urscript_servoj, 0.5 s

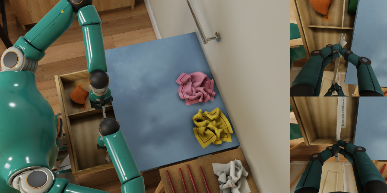R joints 102 57 -70 133 92 -90 98, 337 -95 846, -6 0 -100, 100 1 -6, 0, tips 0 -8 147, 12 4 148, -12 4 148. L joints 137 59 -109 133 -78 60 94, 344 98 853, -5 0 -100, 100 0 -5, 0, tips 0 10 144, 12 -3 145, -12 -4 146. Torso joints 389. Base. Camera 324 -467 2180, 15 38 -91, 96 -26 5
servoj([1.7754, 0.9900, -1.2175, 2.3235, 1.5995, -1.5661, 1.7177]) # right
rq_move(255) # right
set_thumb([0.000, -0.008, 0.147]) # right
set_index([0.012, 0.004, 0.148]) # right
set_middle([-0.012, 0.004, 0.148]) # right
servoj([2.3892, 1.0229, -1.8990, 2.3163, -1.3680, 1.0542, 1.6325]) # left
rq_move(255) # left
set_thumb([0.000, 0.010, 0.144]) # left
set_index([0.012, -0.003, 0.145]) # left
set_middle([-0.012, -0.004, 0.146]) # left
set_torso([0.389])
set_base([0.000, 0.000, 0.0000])

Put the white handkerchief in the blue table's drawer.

servoj([1.6966, 0.9591, -1.2797, 2.3882, 1.4978, -1.5329, 1.7928]) # right
set_thumb([0.000, 0.004, 0.141]) # right
set_index([0.012, -0.005, 0.144]) # right
set_middle([-0.012, -0.006, 0.144]) # right
servoj([2.3241, 0.9649, -1.9525, 2.3821, -1.5040, 0.9789, 1.7705]) # left
set_thumb([0.000, 0.005, 0.142]) # left
set_index([0.012, 0.001, 0.144]) # left
set_middle([-0.012, 0.001, 0.144]) # left
set_torso([0.388])
